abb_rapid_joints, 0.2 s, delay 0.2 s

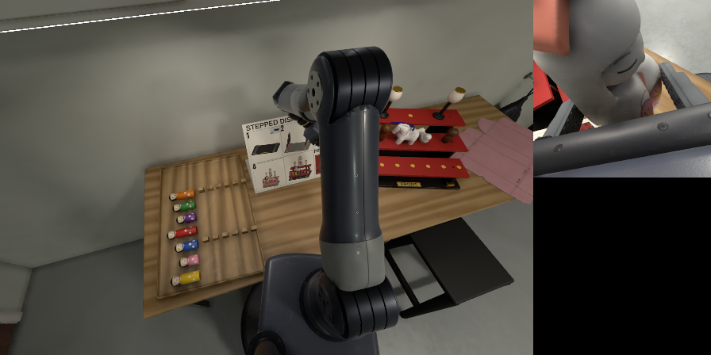R joints -18 48 75 -43 98 -48, 490 -21 305, -28 -80 -54, -96 28 8, 83. Torso joints 573. Base. Head 6 57. Camera 11 161 825, 54 6 -84, 10 -99 0
MoveAbsJ [-17.6,48.0,75.1,-42.8,97.6,-48.0], vmax, fine, tool0;
g_MoveTo 83.3;
Set_torso [572.6];
Set_base [0.0,0.0,0.0];
Set_head [6.0,57.0];

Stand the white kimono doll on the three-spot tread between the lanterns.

MoveAbsJ [-9.0,47.6,67.3,-50.1,94.2,-63.8], vmax, fine, tool0;
g_MoveTo 73.6;
